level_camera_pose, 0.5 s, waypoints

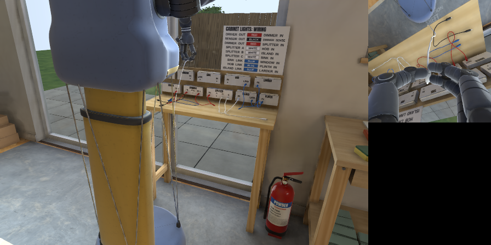R 33 211 1642, 11 99 4, -57 3 82, 0, tips 0 -15 159, 15 6 160, -15 10 161. Camera 1377, 1 37 93, 100 -1 0
R508553660511599504443503582000t500500500i500500500m500500500

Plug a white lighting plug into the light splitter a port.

R508524663509599507412505547000t500515491i500488493m500486492
